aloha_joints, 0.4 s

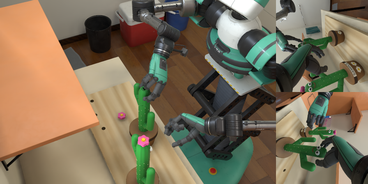R joints 97 19 -72 104 56 -69 -7, 518 106 310, 64 -9 -76, 17 98 3, 54, tips 15 13 125, 22 83 126, 5 82 126, -9 40 66, -21 39 60. L joints 73 96 -70 125 125 -27 -109, 493 268 218, 83 -5 -55, 8 100 2, 38, tips 15 -20 125, 24 -73 125, 6 -73 125, -10 -40 66, -21 -39 59. Torso joints 240. Base. Camera 883 805 1152, -30 -61 -73, -90 43 0
[1.269, 1.684, -1.217, 2.184, 2.175, -0.470, -1.900, 0.39, 0.015, -0.020, 0.125, 0.024, -0.073, 0.125, 0.006, -0.073, 0.125, -0.010, -0.040, 0.066, -0.021, -0.039, 0.059, 1.691, 0.335, -1.255, 1.819, 0.976, -1.199, -0.119, 0.57, 0.015, 0.013, 0.125, 0.022, 0.083, 0.126, 0.005, 0.082, 0.126, -0.009, 0.040, 0.066, -0.021, 0.039, 0.060, 0.240, 0.000, 0.000, 0.000]

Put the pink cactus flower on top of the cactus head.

[1.269, 1.684, -1.217, 2.184, 2.175, -0.470, -1.901, 0.40, 0.014, -0.020, 0.125, 0.024, -0.073, 0.125, 0.006, -0.073, 0.125, -0.010, -0.040, 0.066, -0.022, -0.039, 0.059, 1.696, 0.331, -1.252, 1.819, 0.979, -1.206, -0.116, 0.56, 0.015, 0.012, 0.125, 0.023, 0.081, 0.126, 0.006, 0.082, 0.125, -0.009, 0.040, 0.066, -0.021, 0.039, 0.059, 0.240, 0.000, 0.000, 0.000]
